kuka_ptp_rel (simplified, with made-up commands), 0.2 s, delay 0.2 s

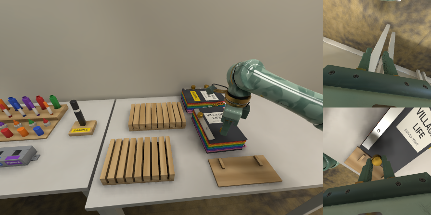R joints 76 59 -59 108 129 -131 -137, 474 -318 965, 0 0 -100, 77 -64 0, 24. L joints -16 6 -13 119 38 -95 39, 294 149 662, 19 -22 -96, 8 97 -21, 28. Torso joints 288. Base. Head -12 37. Camera 171 -19 1337, 78 -17 -61, -21 -98 0

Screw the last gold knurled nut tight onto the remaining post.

R: PTP_REL {A1 -0.64, A2 -2.80, A3 1.33, A4 -3.26, A5 -0.61, A6 -1.86, A7 -8.06}
R: GRIP(19.1)
